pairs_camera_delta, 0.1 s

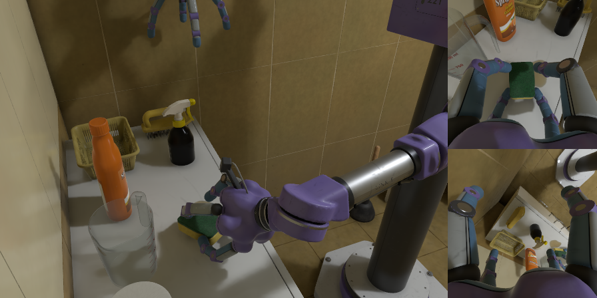R -99 -347 1120, 2 81 58, 25 56 -79, 195, tips 0 -110 179, 109 0 179, 0 109 179, -109 0 179. L -34 148 836, -61 17 78, 13 -94 31, 72, tips 0 45 179, 45 0 179, 0 -47 179, -46 0 179. Camera 674, -2 -81 -58

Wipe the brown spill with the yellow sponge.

R: position x=+0 y=+0 z=+0 | L: position x=+0 y=+0 z=+0 grip=-16 thumb thumb_x=+0 thumb_y=+0 thumb_z=+0 index index_x=+0 index_y=+0 index_z=+0 middle middle_x=-2 middle_y=+6 middle_z=-2 ring ring_x=+6 ring_y=-2 ring_z=-2
